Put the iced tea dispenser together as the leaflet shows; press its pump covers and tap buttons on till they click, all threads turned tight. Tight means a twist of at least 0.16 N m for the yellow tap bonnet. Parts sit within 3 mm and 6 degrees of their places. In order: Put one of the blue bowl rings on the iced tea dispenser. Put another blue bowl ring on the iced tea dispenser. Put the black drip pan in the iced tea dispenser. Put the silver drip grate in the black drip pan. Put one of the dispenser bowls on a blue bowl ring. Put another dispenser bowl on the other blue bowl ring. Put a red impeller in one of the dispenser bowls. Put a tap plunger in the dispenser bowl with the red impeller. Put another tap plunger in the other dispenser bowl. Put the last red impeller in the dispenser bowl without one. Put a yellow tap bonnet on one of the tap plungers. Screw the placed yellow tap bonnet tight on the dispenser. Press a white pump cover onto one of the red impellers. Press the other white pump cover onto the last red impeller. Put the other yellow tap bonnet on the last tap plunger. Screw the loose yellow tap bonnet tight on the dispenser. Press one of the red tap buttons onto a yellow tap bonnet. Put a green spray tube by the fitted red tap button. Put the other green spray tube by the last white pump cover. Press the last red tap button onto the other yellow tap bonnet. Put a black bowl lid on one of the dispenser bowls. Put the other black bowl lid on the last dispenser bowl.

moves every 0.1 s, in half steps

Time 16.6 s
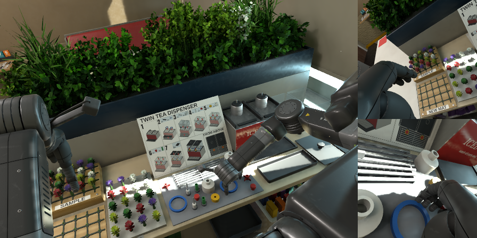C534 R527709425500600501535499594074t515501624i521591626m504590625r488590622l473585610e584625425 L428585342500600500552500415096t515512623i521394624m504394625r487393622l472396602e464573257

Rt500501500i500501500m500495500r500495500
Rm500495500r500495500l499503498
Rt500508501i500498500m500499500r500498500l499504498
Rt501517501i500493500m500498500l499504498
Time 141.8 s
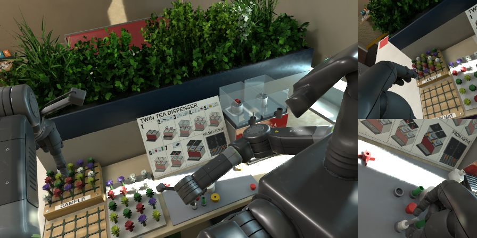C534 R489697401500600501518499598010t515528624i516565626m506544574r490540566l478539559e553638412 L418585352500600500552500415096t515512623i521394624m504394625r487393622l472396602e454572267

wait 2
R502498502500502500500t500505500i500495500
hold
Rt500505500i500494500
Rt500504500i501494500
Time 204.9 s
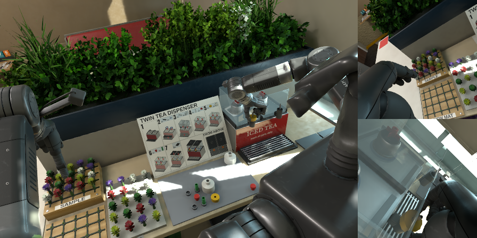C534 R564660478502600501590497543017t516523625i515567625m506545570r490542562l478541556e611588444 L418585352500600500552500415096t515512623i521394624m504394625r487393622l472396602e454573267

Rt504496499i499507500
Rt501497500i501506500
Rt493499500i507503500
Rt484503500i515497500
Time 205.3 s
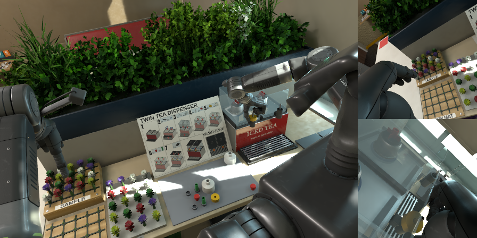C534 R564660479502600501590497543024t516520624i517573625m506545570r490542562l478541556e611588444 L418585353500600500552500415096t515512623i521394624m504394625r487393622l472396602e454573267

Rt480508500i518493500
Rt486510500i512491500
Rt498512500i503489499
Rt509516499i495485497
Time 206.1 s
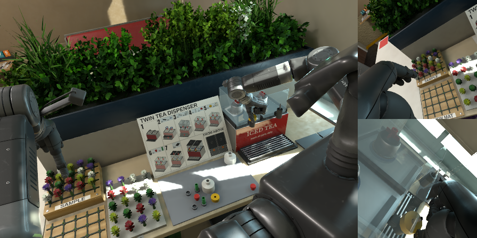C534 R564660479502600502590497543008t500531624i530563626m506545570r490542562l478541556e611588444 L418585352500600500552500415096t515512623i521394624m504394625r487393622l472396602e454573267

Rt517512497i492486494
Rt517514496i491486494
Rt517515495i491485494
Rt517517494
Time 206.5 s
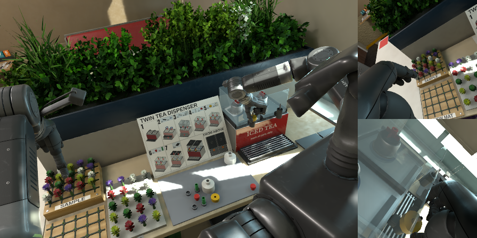C534 R564660478502600501590497543015t507525624i521566625m506545570r490542562l478541556e611588444 L418585352500600500552500415096t515512623i521394624m504394625r487393622l472396602e454573267

Rt516519494i495483494
Rt514520494
Rt508500500i496503500
Rt505497499i499506500
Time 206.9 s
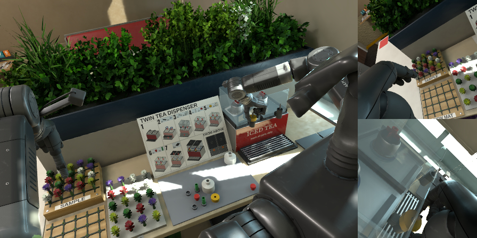C534 R564660478502600501590497543019t515522624i515568625m506545570r490542562l478541556e611588444 L418585352500600500552500415096t515512623i521394624m504394625r487393622l472396602e454573267

Rt503497499i499506500
Rt497498500i505504500
Rt487501500i513499500
Rt481506500i518494500
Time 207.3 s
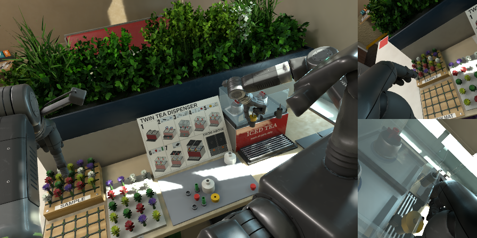C534 R564660479502600501590497543023t509521624i523572625m506545570r490542562l478541556e611588444 L418585353500600500552500415096t515512623i521394624m504394625r487393622l472396602e454573267

Rt482509500i515492500
Rt493511500i507490499
Rt505514500i497487498
Rt513518498i492483495
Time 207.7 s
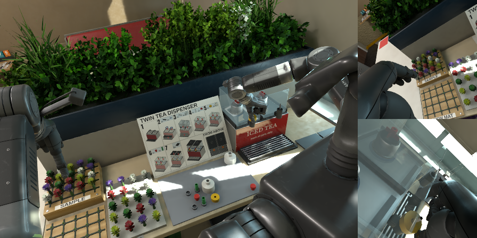C534 R564660478502600502590497543007t498531624i533563625m506545570r490542562l478541556e611588444 L418585352500600500552500415096t515512623i521394624m504394625r487393622l472396602e454573267

Rt515512499i491485496
Rt516511499
Rt516510498i491487495
Rt516512497i491486494
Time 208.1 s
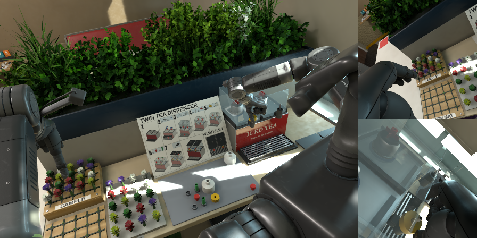C534 R564660478502600502590497543008t501531624i530563626m506545570r490542562l478541556e611588444 L418585352500600500552500415096t515512623i521394624m504394625r487393622l472396602e454573267

Rt517513496i491486494
Rt517514496i492485494
Rt517516495i492485494
Rt516518494
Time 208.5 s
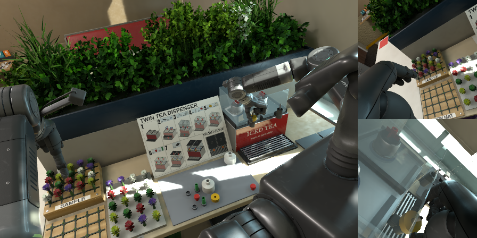C534 R564660478502600501590497543016t509525624i519566625m506545570r490542562l478541556e611588444 L418585352500600500552500415096t515512623i521394624m504394625r487393622l472396602e454573267

Rt515520494
Rt509500500i497502500
Rt507498500i498504500
Rt506496500i498506500
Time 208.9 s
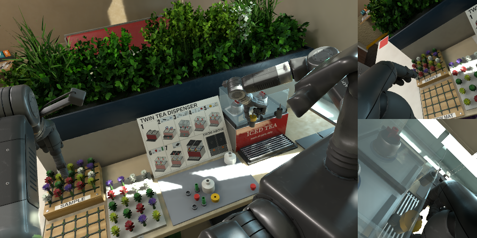C534 R564660478502600501590497543021t517521625i515570625m506545570r490542562l478541556e611588444 L418585352500600500552500415096t515512623i521394624m504394625r487393622l472396602e454573267

Rt500498500i501504500
R502500502t490500500i509501500
Rt482504500i516496500
Rt481508500i518492500
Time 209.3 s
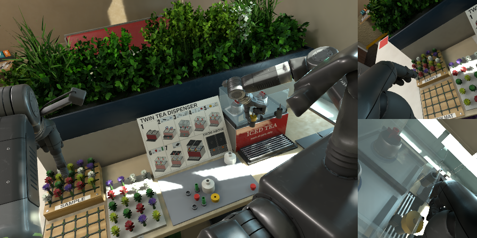C534 R564660479502600501590497543021t505522625i527571626m506545570r490542562l478541556e611588444 L418585353500600500552500415096t515512623i521394624m504394625r487393622l472396602e454573267

Rt489510499i511491499
Rt500513499i500488498
Rt510517498i493484496
Rt513517498i491483495
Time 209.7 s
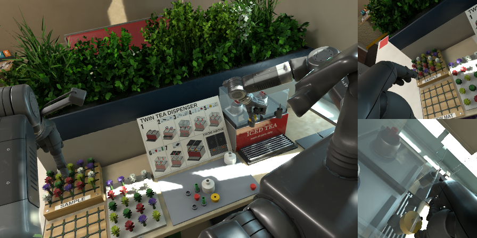C534 R564660478502600502590497543005t499532624i532561625m506545570r490542562l478541556e611588444 L418585352500600500552500415096t515512623i521394624m504394625r487393622l472396602e454573267

Rt515511499i492487496
Rt516510499i492487495
Rt517511498i491487495
Rt517512497i491487494
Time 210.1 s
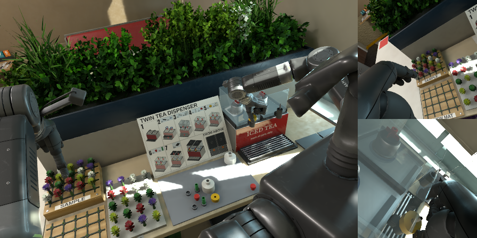C534 R565660478502600502590497543009t502529624i529563625m506545570r490542562l478541556e611588444 L418585352500600500552500415096t515512623i521394624m504394625r487393622l472396602e454573267

Rt517514496i491486494
Rt517515495i492485494
Rt516517494i493485494
Rt515519494i495484494
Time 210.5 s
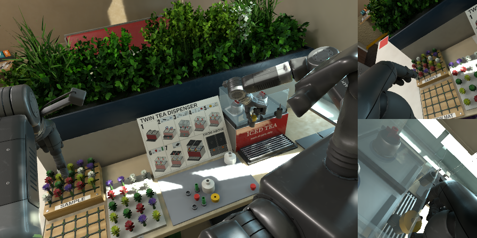C534 R564660478502600501590497543016t510524624i518566625m506545570r490542562l478541556e611588444 L418585352500600500552500415096t515512623i521394624m504394625r487393622l472396602e454573267

Rt513520494
Rt507499500i497504500
Rt506496500i498506501
Rt503496499i499506500
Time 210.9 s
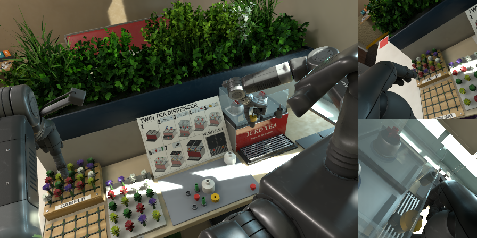C534 R564660478502600501590497543021t517521624i514571625m506545570r490542562l478541556e611588444 L418585352500600500552500415096t515512623i521394624m504394625r487393622l472396602e454573267

Rt495498500i506503500
Rt486502500i514499500
Rt481507500i519494500
Rt485510500i514492500
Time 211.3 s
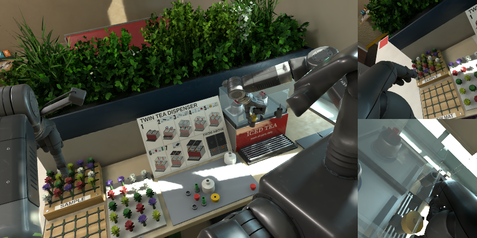C534 R564660479502600501590497543018t501523624i531569626m506545570r490542562l478541556e611588444 L418585353500600500552500415096t515512623i521394624m504394625r487393622l472396602e454573267

Rt495512500i505489499
Rt506515499i495485497
Rt513517498i491483495
Rt515511499
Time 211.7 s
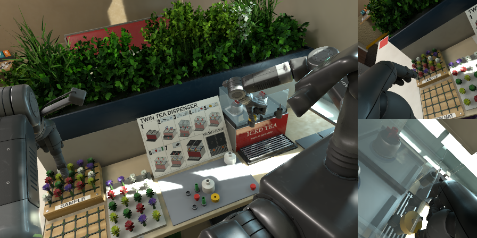C534 R564660479502600502590497543006t499532624i532561625m506545570r490542562l478541556e611588444 L418585352500600500552500415096t515512623i521394624m504394625r487393622l472396602e454573267

Rt516511499i492487496
Rt516511498i491487495
Rt517512497i491487494
Rt517514496i491486494
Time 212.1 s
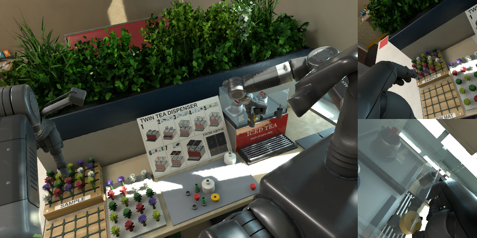C534 R564660478502600501590497543011t503528624i527564625m506545570r490542562l478541556e611588444 L418585352500600500552500415096t515512623i521394624m504394625r487393622l472396602e454573267

Rt517515495i492486494
Rt516517494i493485494
Rt515519494i495484494
Rt514520494i498483495
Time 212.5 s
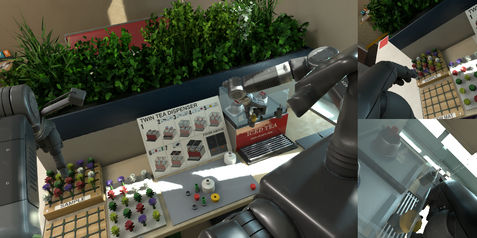C534 R564660478502600501590497543016t512524624i516566625m506545570r490542562l478541556e611589444 L418585352500600500552500415096t515512623i521394624m504394625r487393622l472396602e454573267

Rt507500500i497502500
Rt506497499i499505500
Rt504496500i499506500
Rt499497500i503504500
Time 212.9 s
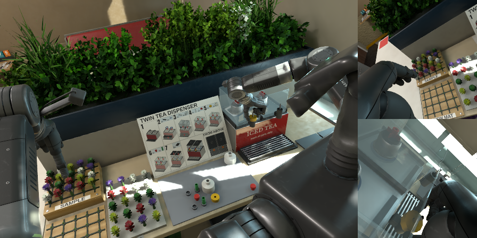C534 R564660479502600501590497543023t518520624i515572625m506545570r490542562l478541556e611588444 L418585352500600500552500415096t515512623i521394624m504394625r487393622l472396602e454573267

R502500502t489501500i511501500
Rt482505500i517495500
Rt482509500i517492500
Rt491510500i509491500
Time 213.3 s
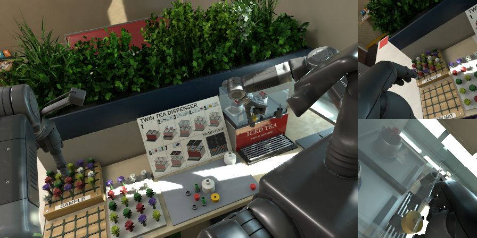C534 R564660479502600501590497543015t499525625i533567625m506545570r490542562l478541556e611589444 L418585352500600500552500415096t515512623i521394624m504394625r487393622l472396602e454573267

Rt503514499i499487498
Rt511517498i492483495
Rt512517497i490483494
Rt515511499i491486495
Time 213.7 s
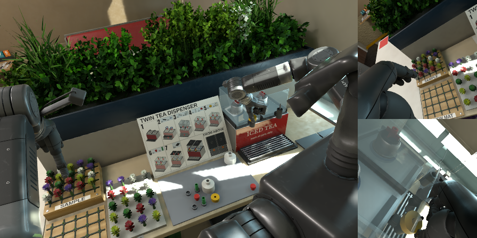C534 R564660479502600502590497543006t499532624i532562625m506545570r490542562l478541556e611589444 L418585352500600500552500415096t515512623i521394624m504394625r487393622l472396602e454573267

Ri491487495
Rt517511498i491487495
Rt517513496i491486494
Rt517515495i491486494
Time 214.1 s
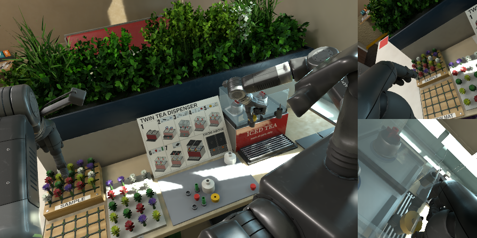C534 R564660478502600501590497543013t504527624i526565626m506545570r490542562l478541556e611589444 L418585352500600500552500415096t515512623i521394624m504394625r487393622l472396602e454573267

Rt517517495i492485494
Rt516519494i494484494
Ri497483494
Rt511521494i499483495
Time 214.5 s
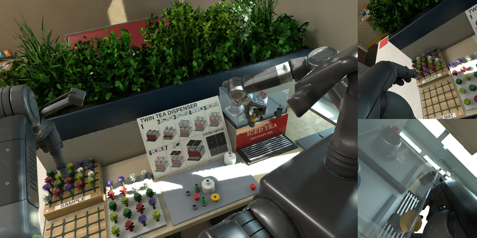C534 R564660478502600501590497543017t514524625i516567625m506545570r490542562l478541556e611589444 L418585352500600500552500415096t515512623i521394624m504394625r487393622l472396602e454573267

Rt506499499i498504500
Rt504496499i498506500
Rt501497500i501506500
Rt493499500i508503500
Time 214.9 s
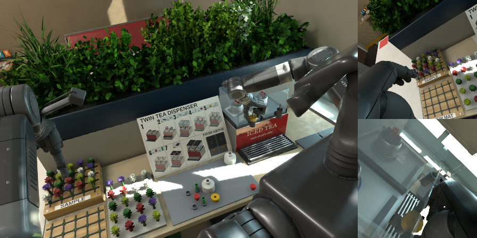C534 R564660479502600501590497543023t517520624i515572625m506545570r490542562l478541556e611589444 L418585353500600500552500415096t515512623i521394624m504394625r487393622l472396602e454573267

Rt484503500i515498500
Rt481508500i518493500
Rt486510500i512491500
Rt498512500i503489499
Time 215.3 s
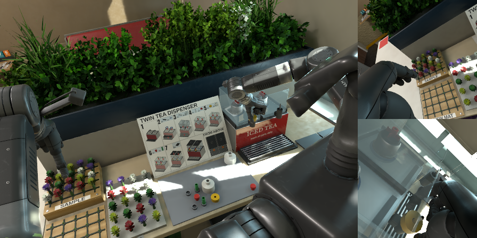C534 R564660478502600502590497543012t497528624i533565625m506545570r490542562l478541556e611589444 L418585352500600500552500415096t515512623i521394624m504394625r487393622l472396602e454573267

Rt508516499i494485497
Rt513517498i490482495
Rt515511499i492486496
Rt516511498
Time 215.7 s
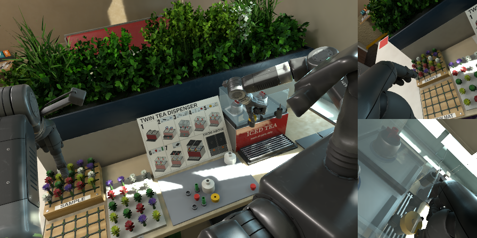C534 R564660479502600501590497543007t500531624i531562626m506545570r490542562l478541556e611588444 L418585352500600500552500415096t515512623i521394624m504394625r487393622l472396602e454573267

Ri492487494
Rt517512497i491486494
Rt517513496i490486494
Rt518515495i492485494
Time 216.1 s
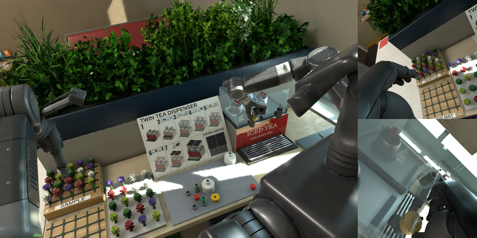C534 R564660478502600501590497543012t503527624i526564626m506545570r490542562l478541556e611589444 L418585352500600500552500415096t515512623i521394624m504394625r487393622l472396602e454573267

Ri493485494
Rt516519494i495484494
Rt514520494
Rt508500500i497503500
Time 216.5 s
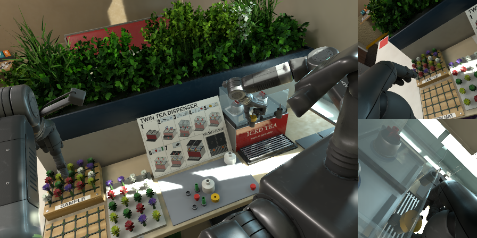C534 R564660478502600501590497543018t514523625i515567625m506545570r490542562l478541556e611589444 L418585352500600500552500415096t515512623i521394624m504394625r487393622l472396602e454573267

Rt505498499i498505500
Rt504497499i499506500
R503500504t496498500i504503500
Rt487501500i513500500
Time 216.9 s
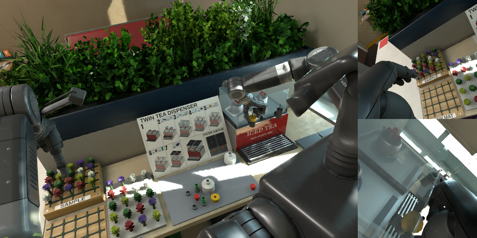C534 R564660479502600501590497543024t515520624i517573625m506545570r490542562l478541556e611589444 L418585353500600500552500415096t515512623i521394624m504394625r487393622l472396602e454573267

Rt481506500i518494500
Rt483509500i516492500
Rt493511500i507490499
Rt504514500i497486498
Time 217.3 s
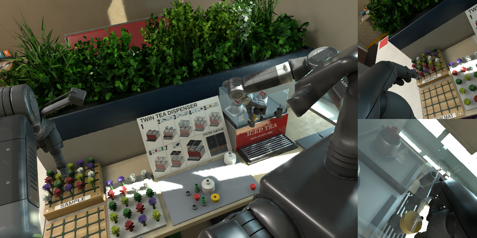C534 R564660478502600501590497543012t497528624i534565625m506545570r490542562l478541556e611589444 L418585352500600500552500415096t515512623i521394624m504394625r487393622l472396602e454573267

Rt512517498i491483495
Rt515512499
Rt516511499
Rt516511498i492487495
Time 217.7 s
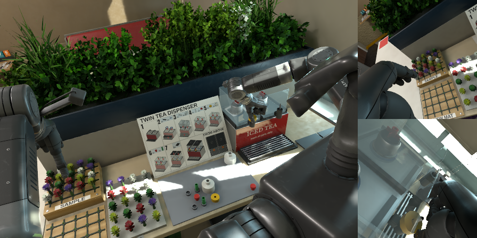C534 R564660479502600501590497543007t500531624i531562625m506545570r490542562l478541556e611589444 L418585352500600500552500415096t515512623i521394624m504394625r487393622l472396602e454573267

Rt516512497i491487494
Rt517513496i491487494
Rt517515495i491486494
Rt517517495
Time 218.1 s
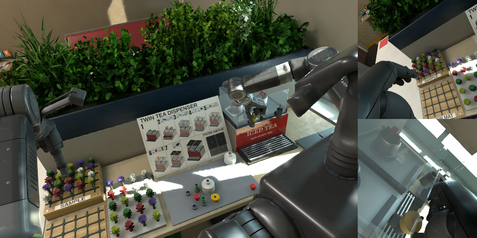C534 R564660478502600501590497543013t505527624i524565625m506545570r490542562l478541556e611589444 L418585352500600500552500415096t515512623i521394624m504394625r487393622l472396602e454573267

Rt516518495i493484495
Rt515520494
Rt510500500i495503500
Rt509497500i498505500
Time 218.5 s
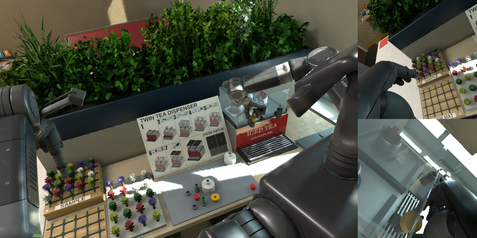C534 R564660478502600501590497543018t512523624i515568625m506545570r490542562l478541556e611589444 L418585352500600500552500415096t515512623i521394624m504394625r487393622l472396602e454573267

Rt509496500i499507500
Rt502497500i502504500
Rt491500500i509501500
Rt482504500i516496500
